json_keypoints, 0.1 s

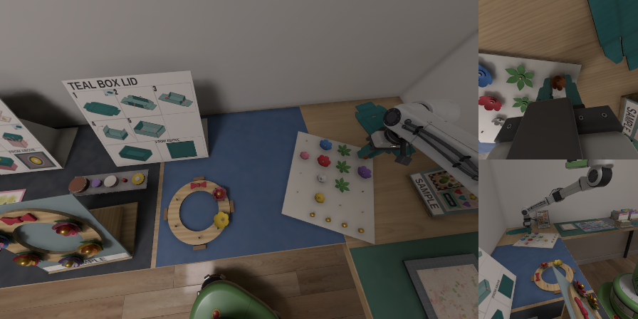R 965 -76 23, 0 0 -100, 47 -88 0, 26. Base. Head 29 66. Camera 495 223 574, 36 20 -91, 48 -88 0
{"arm": {"points": [965.9, -75.9, 143.1, 954.5, -55.7, 23.2, 976.2, -96.0, 23.1]}, "base": [0.0, 0.0, 0.000], "head": [0.498, 1.148]}

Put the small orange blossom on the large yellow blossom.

{"arm": {"points": [966.1, -75.9, 146.7, 955.0, -56.2, 26.7, 976.2, -95.5, 26.6]}, "base": [0.0, -0.1, 0.000]}
